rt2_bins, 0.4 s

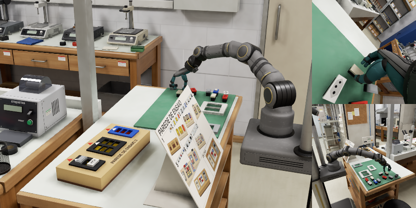R 569 -351 58, 0 0 -100, 100 1 0, 36, tips 13 15 104, 18 64 105, 4 64 105. Base. Camera 27 1610 793, 30 -88 -38, -95 -32 0

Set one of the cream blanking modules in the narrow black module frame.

0 128 128 117 128 128 128 163 128 132 128 128 123 128 128 123 128 128 128 128
